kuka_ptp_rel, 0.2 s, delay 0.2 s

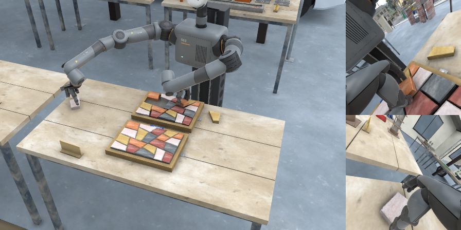R joints 81 56 -105 31 -93 86 -72, 621 -537 21, 0 1 -100, -43 -90 -1, 95, tips 16 -9 123, 29 102 125, 6 102 125, -13 40 67. L joints 99 45 -108 102 -48 83 48, 345 51 49, 0 2 -100, 98 -21 0, 40, tips 17 -17 124, 26 -73 125, 6 -73 125, -14 -43 56. Torso joints 608. Base. Camera 1711 788 1190, -67 -40 -63, -51 86 0

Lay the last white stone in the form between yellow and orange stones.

R: PTP_REL {A1 0.00, A2 0.05, A3 0.00, A4 0.03, A5 0.00, A6 -0.03, A7 -0.01}
R: GRIP(94.1)
L: PTP_REL {A1 0.00, A2 -0.07, A3 0.00, A4 0.05, A5 0.00, A6 -0.09, A7 0.09}
L: GRIP(25.1)
